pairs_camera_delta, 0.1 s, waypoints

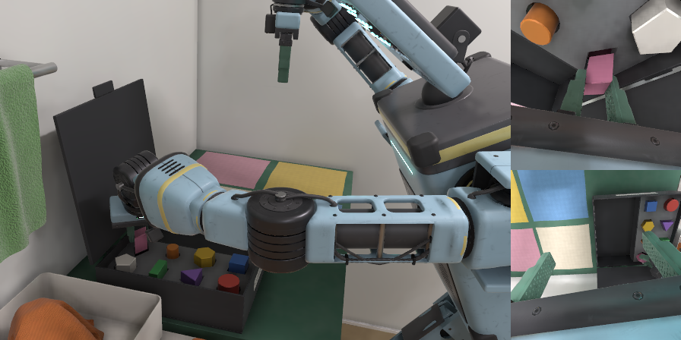R 60 -214 964, -6 92 40, -6 40 -92, 110. L -248 140 965, -19 63 76, -95 7 -30, 25. Base. Camera 629, 6 -91 -40

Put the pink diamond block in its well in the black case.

R: position x=+0 y=+0 z=+0 | L: position x=+0 y=+3 z=+2 grip=-12 | base forward=-1 left=+0 turn_left=+0.0
